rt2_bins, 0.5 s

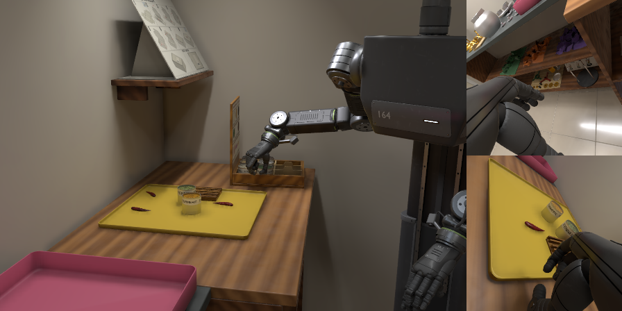R 49 -573 60, 14 0 -99, 99 -2 14, 9, tips 14 24 90, 14 55 92, 5 37 62, -8 34 55, -18 33 49. L 267 150 4, 0 0 -100, -98 18 0, 81, tips 13 10 103, 18 -89 104, 3 -90 105, -11 -90 102, -24 -88 86. Base. Camera 1141 583 521, -63 -74 -24, -76 65 0

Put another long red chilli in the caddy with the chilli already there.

0 223 132 128 127 143 182 224 128 128 128 128 128 128 128 128 128 128 128 128 128 128 129 128 128 128 128 128 128 0 128 128 128 128 128 128 128 128 128 128 128 128 128 128 128 128 128 128
